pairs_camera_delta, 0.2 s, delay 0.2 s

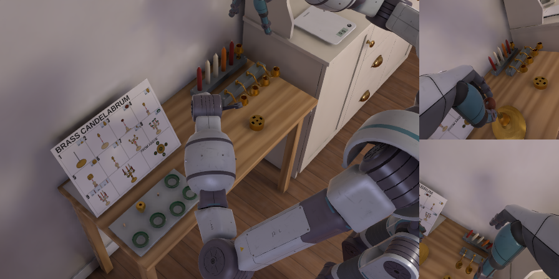R 132 -386 1575, 1 61 79, -75 -53 41, 119, tips 21 -14 152, 30 130 154, 6 130 155. L -3 -60 1667, 11 57 82, 32 76 -57, 31, tips 21 -33 153, 30 -84 154, 6 -84 154. Base. Camera 1485, -1 -61 -79

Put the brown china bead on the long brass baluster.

R: position x=+0 y=+0 z=+0 | L: position x=+0 y=+35 z=+46 rotation rx=+0.1 ry=+0.0 rz=+0.0 grip=-15 thumb thumb_x=+1 thumb_y=-11 thumb_z=-2 index index_x=+0 index_y=+7 index_z=-2 middle middle_x=+0 middle_y=+2 middle_z=-1 | base forward=+0 left=+0 turn_left=+0.0
